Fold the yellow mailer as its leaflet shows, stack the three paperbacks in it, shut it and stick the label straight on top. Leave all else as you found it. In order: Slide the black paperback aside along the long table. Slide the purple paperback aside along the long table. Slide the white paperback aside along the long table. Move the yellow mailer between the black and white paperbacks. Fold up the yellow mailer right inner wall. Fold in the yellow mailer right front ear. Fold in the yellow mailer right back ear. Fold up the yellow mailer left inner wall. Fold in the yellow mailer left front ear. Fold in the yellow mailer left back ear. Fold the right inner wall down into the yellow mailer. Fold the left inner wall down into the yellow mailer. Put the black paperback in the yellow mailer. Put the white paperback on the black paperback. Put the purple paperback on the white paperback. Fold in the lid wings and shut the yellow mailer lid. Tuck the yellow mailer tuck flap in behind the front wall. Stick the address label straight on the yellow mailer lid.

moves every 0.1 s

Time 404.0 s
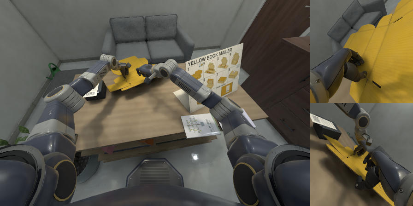C555 R484611375474593525431464563028t515518606i516578607m506544575r490540566l478539560e578594306 L446634411501600507486507401027t515474624i521432626m504432625r488431622l472430609e419579308 E500554

R493474512511500513500
R492474513512500514500
R491473516513500513500t500500499
R491476516512500512500 Lt504501501
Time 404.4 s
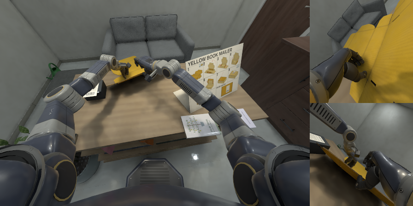C555 R480598382457581541441441555027t515519606i516578607m506544575r490540566l478539560e577597304 L446634411501600507486507401027t515474624i521432626m504432625r488431622l472430609e419579308 E500554

R496490507505500505500t500499500
R502507495497500497500t500498500
R507520487492500492500e507497499 Lt504501502
R510530483489500488500t500498500
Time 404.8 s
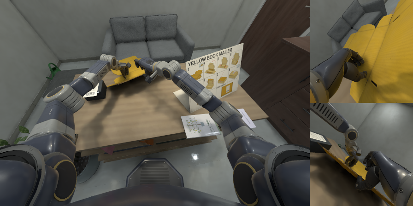C555 R482603378462585536437448558029t516517606i516578607m506544575r490540566l478539560e578598303 L446634411501600507486507401027t515474625i521432626m504432625r488431622l472430609e419579308 E500554

R512535481487500487500
R512538480487500487500
R511542481487500486500
R509545484488500487500e500501500 Lt503501500
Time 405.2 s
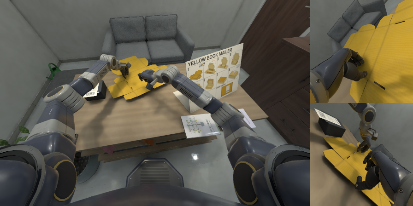C555 R487621369481596519429473565029t515516607i516578607m506544575r490540566l478539560e580598302 L446633411501600507486507401027t515474625i521432626m504432625r488431622l472430609e419578308 E500554

R505547490e500509494
R502545497
R498532503
R495515509
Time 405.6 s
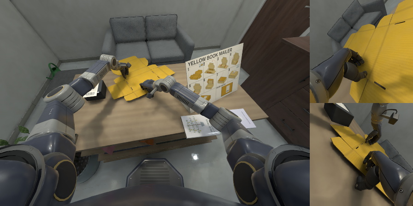C555 R488637368484597515428478566029t515516607i516578607m506544575r490540566l478539560e579603299 L446634411501600506486507401027t515474624i521432626m504432625r488431622l472430609e419578308 E500554

R491505514
R489501517i500500501 L501513497t503503501i500498500m500498500r500498500l500498500
R493500511 L502499495500503500500
R498500504t501500500 L506485490500507500500t503505501
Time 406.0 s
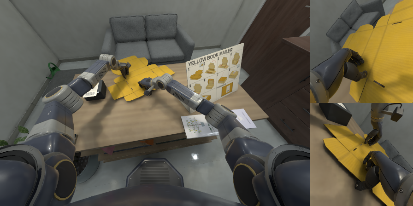C555 R485637372484598515428478566029t516516607i516577607m506544575r490540566l478539560e575600302 L447633409501600505484505401028t516474625i521431626m504431625r488430622l472428609e419578306 E500554

L513481478500513500500
L518487466499519500500t498500500e478502485
Ri499501500 L517498466499520500500t497499499
L514506474499516501500
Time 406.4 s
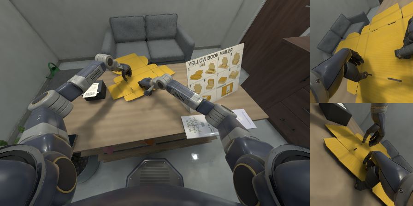C555 R485637372484597515428478566030t516516607i516578607m506544575r490540566l478539560e575601301 L454629396502600504458505409032t516477625i521430626m504430625r488429622l472428609e410579300 E500554

Ri500501500 L508512486499509500500
Rt500499500 L503515495
L501517498
L501517498
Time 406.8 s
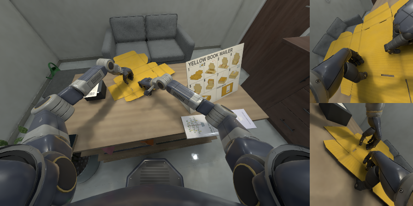C555 R485637372484597515428478566030t516516607i516578608m506544575r490540566l478539560e575601302 L456634395503600504454505412032t515477624i521431625m504430625r488429622l472428609e410583299 E500554

Rt499499500 L500515498499500501500t500499500
Ri500499500 L500515499
hold
L499515498t501495500i500502500m500501500
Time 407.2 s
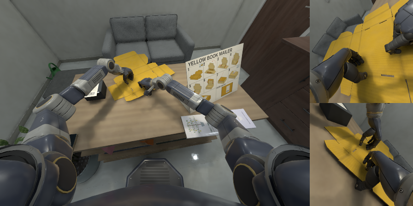C555 R485637373484597515428478566030t515516607i516578608m506544575r490540566l478539560e574601302 L456634395502600503453504412033t515478624i521431625m504430625r488429622l472428609e410583300 E500554

R500499501500501501500 Lt501491499i500505499m500503499
R501495505502502503500 Lt501490499
R501489510504503504500t501500500
R499482512505504505500t501501499 Lt501492499i500502500
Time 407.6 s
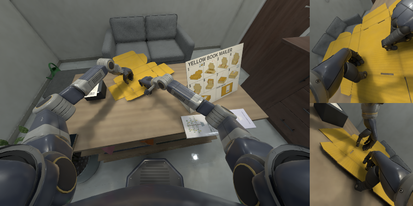C555 R485635376480596520432472568032t516514608i516578608m506544575r490540566l478539560e575601301 L455634395502600503454504412027t515475624i521433625m504433624r488429622l472428609e410583300 E500554

R495478512505504505500 Lt500495499i500501500m500499500
R491479513505504504500t500503498 Lt500497500i500501500
R488481516505504504500 Lt500498500i500499500
R488487518504504504500t500504498e489493508 Lt500499500m500499500
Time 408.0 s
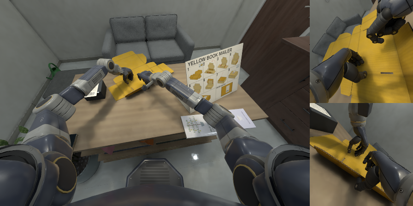C555 R482627381476593527438463569031t516514608i516578608m506544575r490540566l478539560e572601303 L455634395502600503454504411027t515475623i521433625m504432625r488429622l472428609e410583300 E500554

R488492519504504504500e488494508
R488497518504504503500t500503498 Lt500498500i500501500
R487500517504504503500t500503498 Lt500494500i500503500m500501500
R489504515504504503500 Lt501493500i500505499m500502500
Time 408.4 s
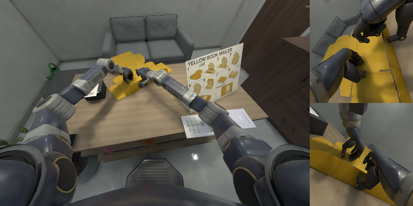C555 R477625390472590535445455570029t516517606i516578608m506544575r490540566l478539560e567599305 L455634395502600503453504412024t515471622i521433625m504432625r488429622l472428609e410583300 E500554

R490506514504503503500
R491509512504503503500 Lt501498500i500501500
R493512510503502502500 Lt500509503i500494502m500497501
R494513508t501499500 Lt500511503i500494501
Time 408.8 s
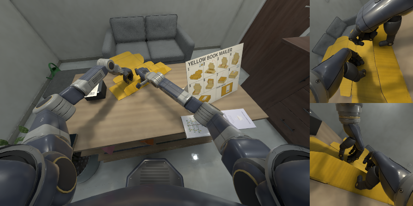C555 R474628395470587540449450570027t515519606i516578608m506544575r490540566l478539560e562601305 L455634395502600504453504412021t514468622i521435625m504432625r488429622l472428609e410584300 E500554

R496510506500501500500 Lt501512503i501493501
R501500499500500500500t501498500 L500501500t501513503i501495501
R501501498t501498500 Lt502515503
Rt501497500 Lt502512502i500501500
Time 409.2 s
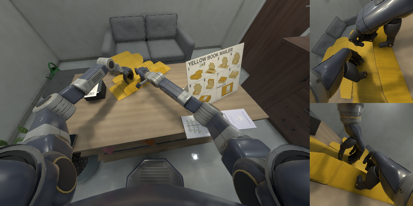C555 R474628394470587540449450570028t516518606i516578608m506544575r490540566l478539560e562601303 L456633395502600503453503412032t515476624i521428626m504430625r488429622l472428609e410583299 E500554

hold
L499503497
Rt501497500
R500505499 L499505498
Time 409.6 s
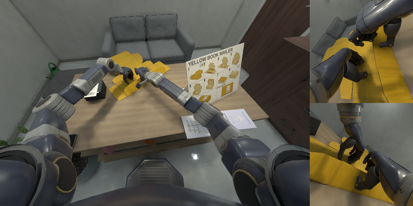C555 R474627394470586540449450570029t516517607i516578608m506544575r490540566l478539560e562601304 L456633395502600503453504412031t516476625i521430626m504430625r488429622l472428609e410583299 E500554

R498510500t501497500 L499512496t500508501
R497515501 L499517495
R497514501499501499500 L498518495
L498518497
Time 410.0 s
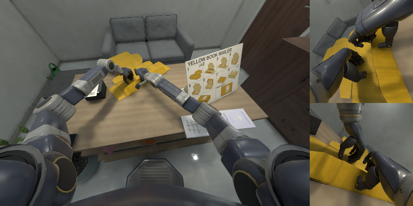C555 R473629395471586541449450570028t515517606i516578608m506544575r490540566l478539560e560601305 L455634395502600504453505412029t514474624i521430626m504430625r488429622l472428609e410584301 E500554

Rt502496501 Lt502511502
Lt502512502
Rt503495501
Lt503513502
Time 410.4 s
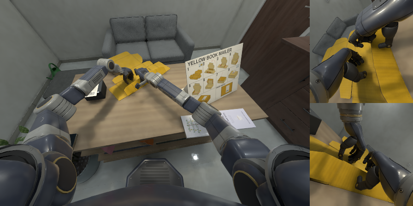C555 R473629396471587541449450570028t515517607i516578608m506544575r490540566l478539560e560601305 L455634396502600504453504412029t514474624i521430626m504430625r488429622l472428609e410584301 E500554

hold
Rt503495501 Lt503513502
hold
Rt503494501 Lt503514502
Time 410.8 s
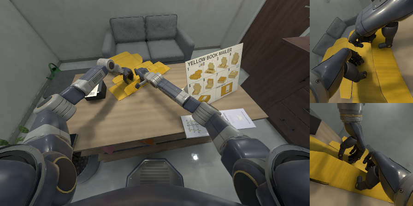C555 R473629396471587541449450570029t515517607i516578608m506544575r490540566l478539560e560601305 L455634396501600504453504412030t514475624i521430626m504430625r488429622l472428609e410584301 E500554

Rt504494501
hold
Lt503515503
hold
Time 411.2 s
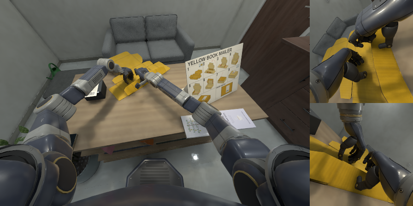C555 R473629396471587541449450570029t516517607i516578608m506544575r490540566l478539560e560601305 L455634396501600504453504412030t515475624i521430626m504430625r488429622l472428609e410584301 E500554

Lt504515502
Rt503494500
hold
R501507497t502491503i499503504 Lt504516501
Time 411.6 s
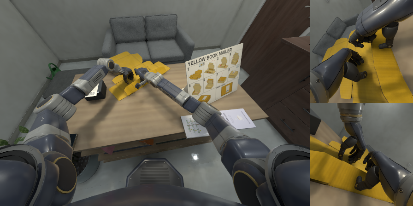C555 R473629396471587540449450570030t516516607i516578608m506544575r490540566l478539560e560601305 L455634396501600504453504412030t515475625i521430626m504430625r488429622l472428609e410584301 E500554

R509493486498498499500t502490503
R516476477498497498500t501489506i499505507
R521462472497496498500t500494506i500504505
R523458469496494497500t498501505i500504505e534487501 L498512494t503519501i500496500m500496500r500497500l500496500
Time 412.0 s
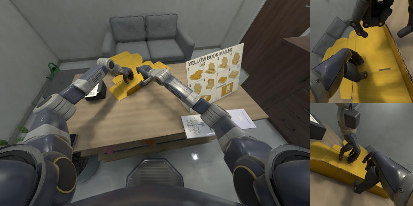C555 R481616384471589536444454569046t518503615i515584616m506544575r490540566l478539560e570602303 L455634395501600503453504412031t516476624i521430626m504430625r488429622l472428609e410583300 E500554

R524459466496492496500t497504504 L498494495t503520501
R526465462496491497500t498504502 L498471496t502520501e492486500
R529475456497491498500 L500449498502498499500t498503500e491476502
R532483450499490499500 L505446494501494500500t497489500e494474504
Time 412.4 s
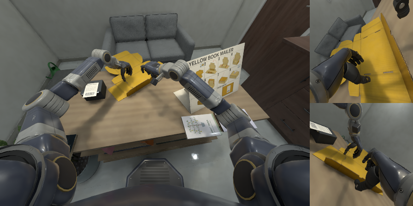C555 R493603366470591529434458563042t515508617i515586618m506544575r490540566l478539560e586598299 L456619393502600503456504410052t517493625i521426626m504426625r488426622l472424609e408578299 E500554

R534489448500490500500 L516459489501485500500t497486499e496476504
R534493449499491501500 L523475486501477500500
R533493451499491501500 L525488485501473500500
R534493452500490500500 L526495484501472500500
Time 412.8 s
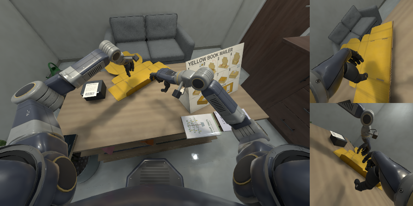C555 R508598345465590526427456553042t515508617i515586618m506544575r490540566l478539560e599603284 L465609387500600505489505401040t515481624i521426626m504426625r488426622l472424609e407569301 E500554

R539494455500490500500 L526497484501472500500t500499500
R545495461499490500500e522506456 L526496484501472499500
R550497469499490501500e518505456 L526497484501472499500
R554498475499491501500 L525498484500473500500
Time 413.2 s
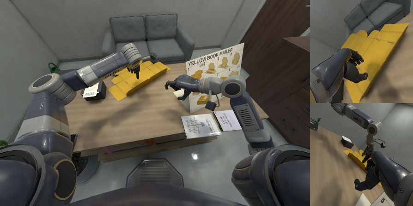C555 R525596331461589522422455544042t515508617i515586618m506544575r490540566l478539560e608607264 L475608382499600506526507404039t515480624i521426626m504426625r488426622l472424609e417567308 E500554

R556499478499491501500 L522501486500475500500e536495516
R555499479500491500500 L518505489499480500500
R553499480500491500500 L510513493498488499500
R549499482499492501500 L504517496497495498500
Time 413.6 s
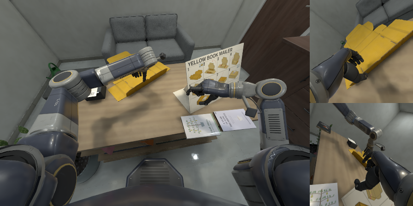C555 R549596323457589518418454533042t515508617i515586618m506544575r490540566l478539560e610610250 L482611377497600505553505416039t515480624i521426626m504426625r488426622l472424609e429567313 E500554

R541499485499493500500e508493487 L500510499
R531499488500494500500e508492492 L499503499
R516499492
hold
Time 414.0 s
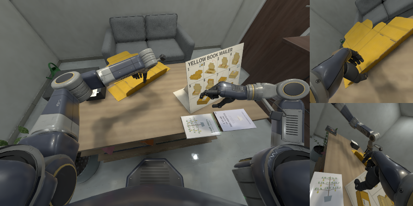C555 R563595318455588515416453527042t515508617i515586618m506544575r490540566l478539560e612608245 L483614377498600503554503416039t515480624i521426626m504426625r488426622l472424609e430569313 E500554

R499500499
hold
hold
hold
R498499498
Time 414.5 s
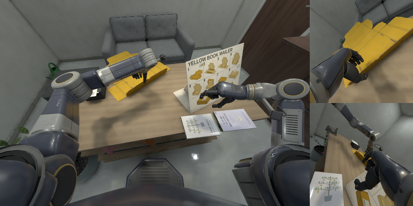C555 R563596318455588514416453527042t515508617i515586618m506544575r490540566l478539560e612608245 L483614377498600503554503416039t515480624i521426626m504426625r488426622l472424609e430568313 E500554

hold
R498500498
hold
hold
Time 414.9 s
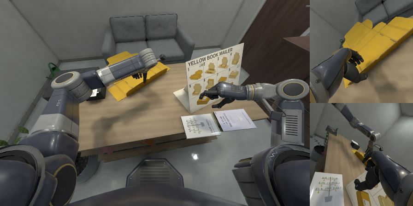C555 R563596317455588514416453527042t515508617i515586618m506544575r490540566l478539560e612608245 L483614377498600503554503416039t515480624i521426626m504426625r488426622l472424609e430568313 E500554

L500501501500498500500t500499500i500502500m500501500r500501500l500501500
L503511512499490499500t500496500r500504500l500505500
L505524521498484498500t501486498i499507499m500504499r500506500l500506500
L504536516497488497500t500495500i500506500m500505500r500505500l500505500
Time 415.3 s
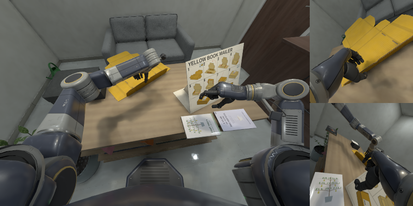C555 R563596317455588514416453527042t515508617i515586618m506544575r490540566l478539560e612608245 L484619382500600501565501424031t515475624i521429625m504428625r488430622l472428609e438570315 E500554

L500541505496495497500t500497500i500505500m500509500r500505500l500505500e511516498
L498529501495499495500t499499501i500504500m500505500r500505500l500505500
L498513501494500493500t499493500i500505500m500505500r500505500l501506500
L499504500496500495500t500496500i500505500m500505500r500505500l501506500
